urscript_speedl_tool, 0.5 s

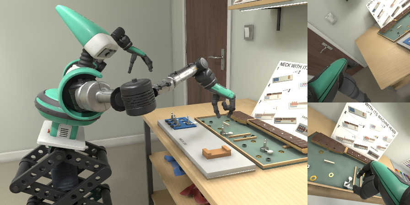R 262 338 1082, 0 100 0, 100 0 -1, 13, tips 15 27 124, 15 66 126, 7 44 74, -10 40 66, -22 39 59. L -83 208 1537, 0 100 0, -97 0 -26, 96, tips 15 12 123, 21 -106 124, 4 -106 125, -13 -107 122, -28 -104 102. Base. Camera 432, -1 25 97, 100 5 0

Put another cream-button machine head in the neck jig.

speedl(in_tool([0.015, -0.001, 0.064, 0.00, 0.00, 0.00]), a=5) # right
rq_move(221) # right
set_thumb([0.000, 0.000, 0.000]) # right
set_index([0.000, 0.000, 0.000]) # right
set_middle([0.000, 0.000, 0.000]) # right
set_ring([0.000, 0.000, 0.000]) # right
set_little([0.000, 0.000, 0.000]) # right
speedl(in_tool([0.000, 0.000, 0.000, 0.00, 0.00, 0.00]), a=5) # left
rq_move(0) # left
set_thumb([0.000, 0.000, 0.000]) # left
set_index([0.000, 0.000, 0.000]) # left
set_middle([0.000, 0.000, 0.000]) # left
set_ring([0.000, 0.000, 0.000]) # left
set_little([0.000, 0.000, 0.000]) # left
set_base([0.000, 0.000, 0.000])
